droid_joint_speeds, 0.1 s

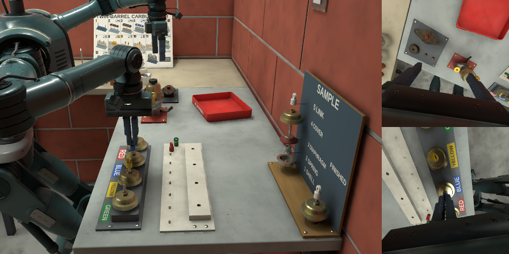R joints 95 93 -88 135 -85 95 -33, 288 -353 97, 1 1 -100, -96 26 0, 4. L joints 109 31 -91 92 -73 98 -118, 465 120 205, 0 0 -100, 0 -100 0, 110. Torso joints 340. Base. Camera 186 -1189 504, 27 87 -41, 96 -29 0

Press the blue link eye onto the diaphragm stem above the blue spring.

[0.00, 0.00, 0.01, 0.01, 0.00, 0.00, 0.01, 0.85, 0.00, 0.01, 0.00, 0.02, 0.00, 0.00, 0.01, 0.00, 0.001, 0.000, 0.000, 0.00]
